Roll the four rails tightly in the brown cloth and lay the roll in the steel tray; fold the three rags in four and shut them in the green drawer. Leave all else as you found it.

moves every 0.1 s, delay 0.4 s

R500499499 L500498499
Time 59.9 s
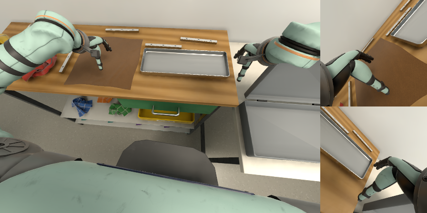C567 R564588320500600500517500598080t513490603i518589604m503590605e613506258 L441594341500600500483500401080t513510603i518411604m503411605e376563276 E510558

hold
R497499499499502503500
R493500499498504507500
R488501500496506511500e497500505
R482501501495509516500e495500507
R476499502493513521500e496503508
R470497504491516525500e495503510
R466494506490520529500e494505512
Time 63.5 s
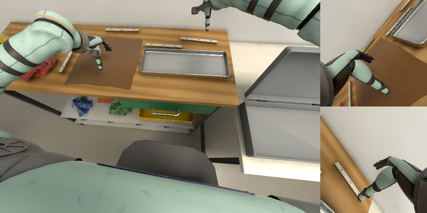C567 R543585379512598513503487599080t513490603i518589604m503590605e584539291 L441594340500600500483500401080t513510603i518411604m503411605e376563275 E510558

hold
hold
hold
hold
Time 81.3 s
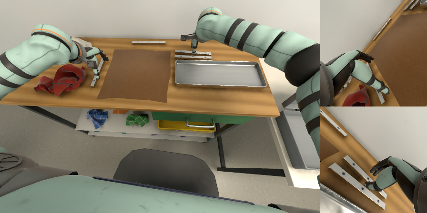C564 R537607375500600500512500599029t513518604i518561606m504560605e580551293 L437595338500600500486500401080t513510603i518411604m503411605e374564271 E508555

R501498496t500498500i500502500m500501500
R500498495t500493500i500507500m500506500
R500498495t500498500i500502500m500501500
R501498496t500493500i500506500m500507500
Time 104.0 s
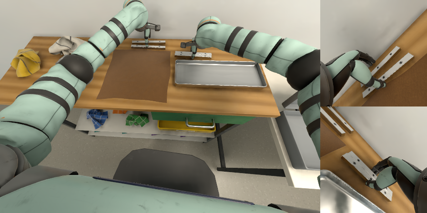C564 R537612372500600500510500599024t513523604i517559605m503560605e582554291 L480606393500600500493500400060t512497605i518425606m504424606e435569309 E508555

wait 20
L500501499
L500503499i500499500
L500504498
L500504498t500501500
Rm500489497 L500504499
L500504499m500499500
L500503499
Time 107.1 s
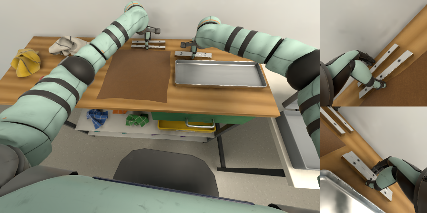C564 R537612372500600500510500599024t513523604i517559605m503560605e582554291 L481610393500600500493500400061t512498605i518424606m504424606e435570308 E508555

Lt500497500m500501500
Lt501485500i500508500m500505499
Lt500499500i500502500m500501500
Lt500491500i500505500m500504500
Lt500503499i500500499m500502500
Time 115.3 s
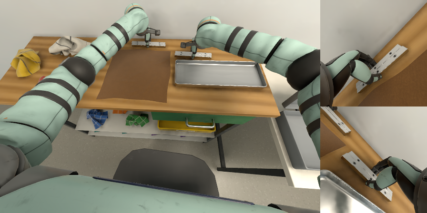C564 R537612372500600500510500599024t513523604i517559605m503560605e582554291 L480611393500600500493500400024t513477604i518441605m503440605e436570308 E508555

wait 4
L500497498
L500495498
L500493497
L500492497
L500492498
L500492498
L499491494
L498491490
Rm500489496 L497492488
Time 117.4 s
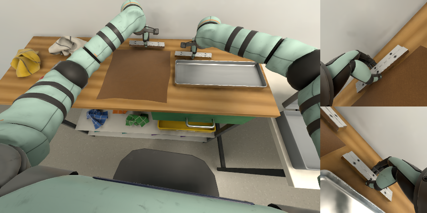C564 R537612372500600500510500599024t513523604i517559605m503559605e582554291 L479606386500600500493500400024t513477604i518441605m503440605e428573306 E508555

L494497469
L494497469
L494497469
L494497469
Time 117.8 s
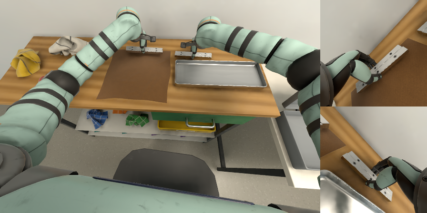C564 R537612372500600500510500599024t512523604i517559605m503559605e582554291 L476605374500600501493501400024t513477604i518441605m503440605e419578302 E508555

L494497470
L494497470
L494497471
L496498477
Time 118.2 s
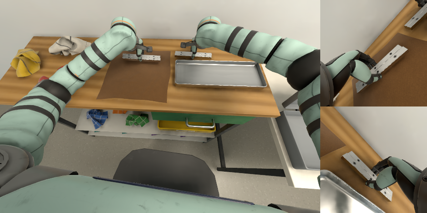C564 R537612372500600500510500599024t512523604i517559605m503559605e582554291 L474605361500600501493501400024t513477604i518441605m503440605e412582297 E508555

L497500484
L498500487
L498500488
L498500488
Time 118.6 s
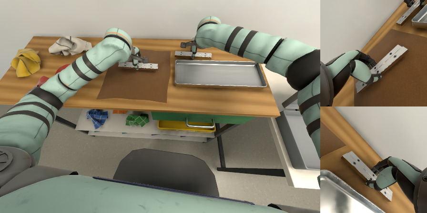C564 R537612372500600500510500599024t512523604i517559605m503559605e582554292 L470605347500600501493501400024t513477604i518441605m503440605e404584291 E508555

L499500488
L498500488
L498499488
L499498492
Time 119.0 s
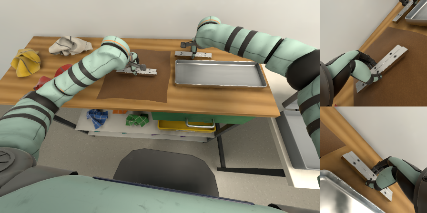C564 R537612372500600500510500599024t512523604i517559605m503559605e582554292 L469606342500600500493500400024t513477604i518441605m503440605e402585289 E508555

hold
hold
hold
hold
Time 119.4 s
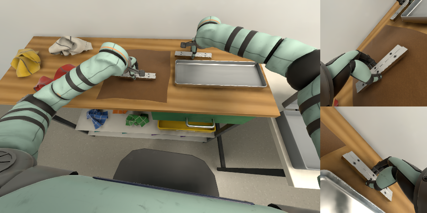C564 R537612372500600500510500599024t512523604i517559605m503559605e582554292 L468608338500600500493500400024t513477604i518441605m503440605e400586287 E508555

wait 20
L501498499
L501500499
L500500499
L500500499501499500500
L500500499
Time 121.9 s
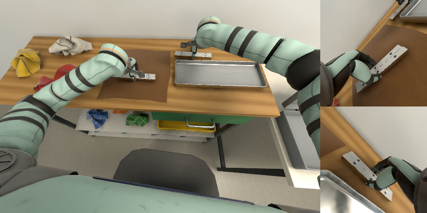C564 R537612372500600500510500599024t512523604i517559605m503559605e582554292 L468608337500600500493500400024t513477604i518441605m503440605e400586287 E508555

L500500498
L500500498
L500500499500499500500
L501500499
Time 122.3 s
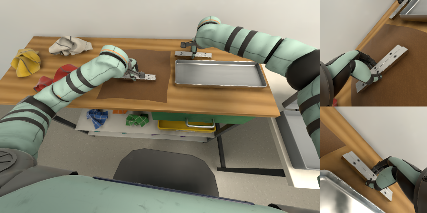C564 R537612372500600500510500599024t512523604i517559605m503559605e582554292 L468609337500600500494500400024t513477604i518441605m503440605e400587286 E508555

L501500499
hold
hold
hold
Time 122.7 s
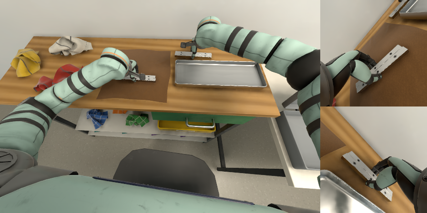C564 R537612372500600500510500599024t512523604i517559605m503559605e582554292 L468611337500600500495500400024t513477604i518441605m503440605e400587286 E508555

Lt503478492i499516495m500508497
Lt501493498i500505499m500502499
Lt500501500i500499500m500499500
Lt500501500i500499500m500499500
Lt500501500i500498500m500498500
Lt500502500i500498500m500498500
Lt500507500i500495500m500495500
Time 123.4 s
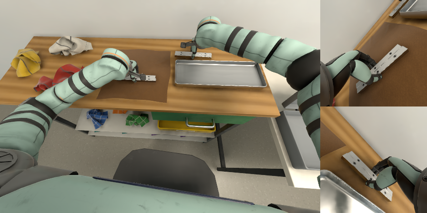C564 R537612372500600500510500599024t512523604i517559605m503559605e582554292 L468611337500600500495500400026t513478604i518440605m503439605e400588286 E508555

Lm500496500
Li500499500m500499500
Lt500502500
hold
hold
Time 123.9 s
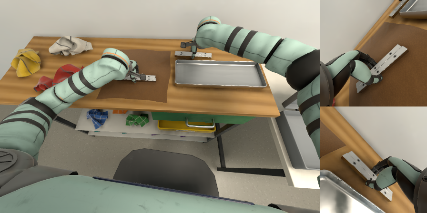C564 R537612372500600500510500599024t512523604i517559605m503559605e582554292 L468611337500600500495500400035t513483604i518436605m503435605e400588286 E508555

L500497498i500499500
L500492498
L500488499t500501500m500499500
L500486499
L501485499
L500484498
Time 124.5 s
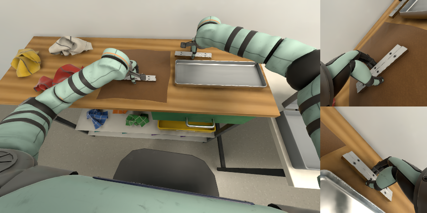C564 R537612372500600500510500599024t512523604i517559605m503559605e582554292 L468611337500600500495500400038t513486604i518436605m503435605e400588286 E508555

L499482497
L498481496
L498483496
hold
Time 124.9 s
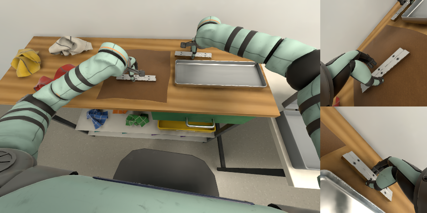C564 R537612372500600500510500599024t512523604i517559605m503559605e582554292 L468605337500600500495500400040t513487604i518435605m503434605e400584288 E508555

L500496499
L500498499
hold
hold
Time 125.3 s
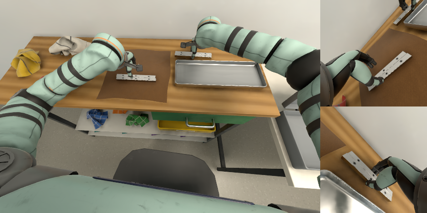C564 R537612372500600500510500599024t512523604i517559605m503559605e582554292 L467599336500600501495501400040t513487604i518435605m503434605e399581290 E508555

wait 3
R500496499
R500494499
R500492499
R501491498
R501491498
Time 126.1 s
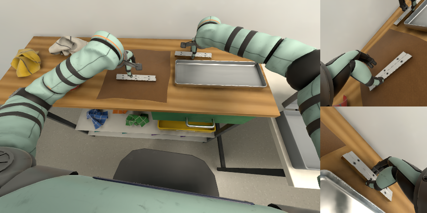C564 R537612372500600500510500599024t512523604i517559605m503559605e582554292 L467598336500600500495500400040t513487604i518435605m503434605e399581290 E508555

R500491498
R499490498
R499489498
R500488498
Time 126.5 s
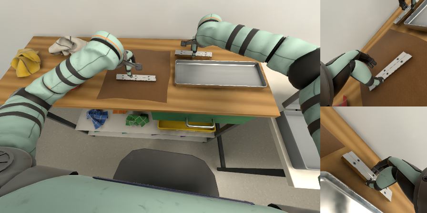C564 R537610372500600500510500599024t512523604i517559605m503559605e583553291 L467598336500600500495500400040t513487604i518435605m503434605e399581290 E508555

R500487498e498491502
R499487497
R499487497
R499487498
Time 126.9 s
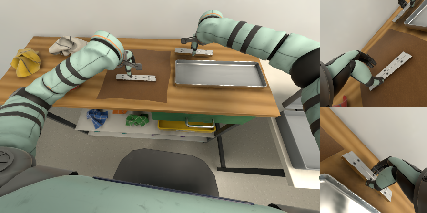C564 R536607372500600500510500599024t512523604i517559605m503559605e583552292 L467598336500600500495500400040t513487604i518435605m503434605e399581290 E508555

R499488498
R500492498
hold
hold
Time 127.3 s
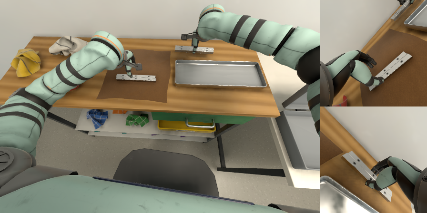C564 R536603371500600500510500599024t512523604i517559605m503559605e583548292 L467598336500600500495500400040t513487604i518435605m503434605e399581290 E508555

hold
B500507501
B499520504
R496496498500500499500 B497535507
B496546510
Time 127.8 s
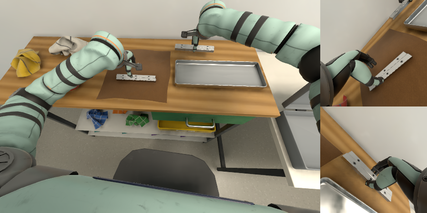C564 R536601371500600500510500599024t512523604i517559605m503559605e583547292 L467598336500600500495500400040t513487604i518435605m503434605e399581290 E508555

B496553512
B497554512
B497549510
B497538508
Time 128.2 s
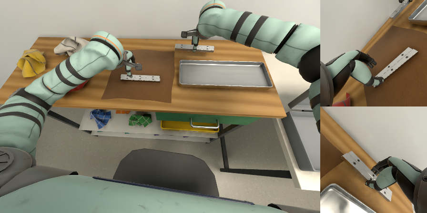C564 R535601371499600500510500599024t512523604i517559605m503559605e580547292 L466598336499600500495500400040t513487604i518435605m503434605e396581290 E508555

B498523505
B500509502
R506497498
hold
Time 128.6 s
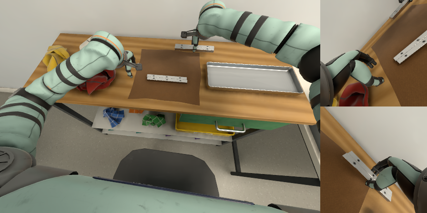C564 R537601371501600500510500599024t512523604i517559605m503559605e585547292 L468599336501600500495500400040t513487604i518435605m503434605e401581290 E508555

hold
hold
hold
L500498498
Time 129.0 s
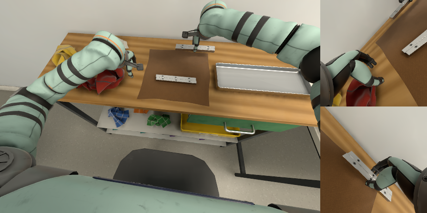C564 R537601371500600500510500599024t512523604i517559605m503559605e585547292 L468598336500600500495500400040t513487604i518435605m503434605e401581291 E508555

hold
hold
hold
R494498490
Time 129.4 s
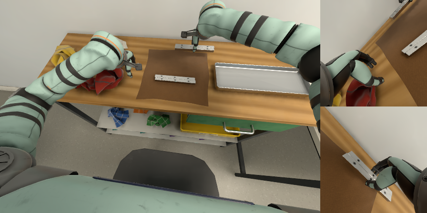C564 R536601371500600500510500599024t512523604i517559605m503559605e584547292 L467598336500600500495500400040t513487604i518435605m503434605e400581290 E508555

R488497483500501500500
R487496480
R487496480500501500500
R487496481
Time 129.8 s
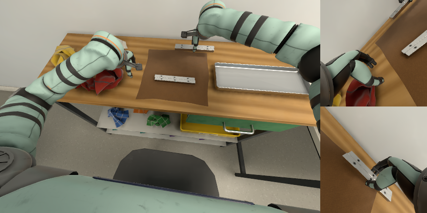C564 R536601371500600500510500599024t512523604i517559605m503559605e583547292 L467598336500600500495500400040t513487604i518435605m503434605e399581290 E508555

R487496481
R486496478
R486497476
R486497476
